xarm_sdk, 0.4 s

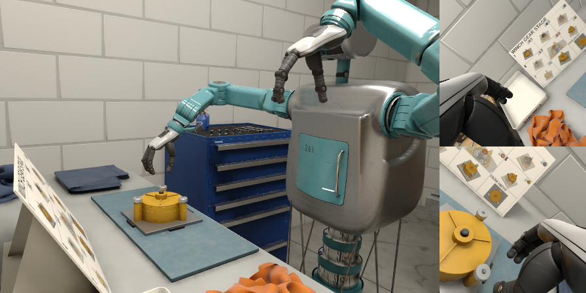R 545 -312 944, 0 1 -100, 100 1 0, 41, tips 14 19 124, 20 74 125, 3 76 125. L 446 220 1212, 0 0 -100, -100 0 0, 96, tips 15 12 123, 21 -106 124, 4 -106 125. Base. Camera 903 709 1226, -49 -86 -18, -87 49 4
right.set_servo_cartesian([545.3, -312.0, 943.6, -179.8, -0.5, 90.8])
right.set_gripper_position(365)
right.move_thumb(14.3, 18.8, 124.2)
right.move_index(19.6, 74.1, 125.1)
right.move_middle(3.4, 75.9, 125.2)
left.set_servo_cartesian([446.3, 220.4, 1212.1, 180.0, -0.1, -90.0])
left.set_gripper_position(850)
left.move_thumb(15.2, 12.0, 123.1)
left.move_index(21.2, -105.7, 124.2)
left.move_middle(4.1, -106.2, 125.3)
base.move(0.0, 0.0, 0.0)

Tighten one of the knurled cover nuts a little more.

right.set_servo_cartesian([553.2, -395.4, 972.6, -179.8, -0.1, 96.2])
right.set_gripper_position(371)
right.move_thumb(15.2, 18.6, 124.1)
right.move_index(21.0, 75.4, 125.1)
right.move_middle(4.1, 75.7, 125.7)
left.set_servo_cartesian([446.1, 219.8, 1212.4, 180.0, 0.0, -90.0])
base.move(0.1, 0.0, 0.0)
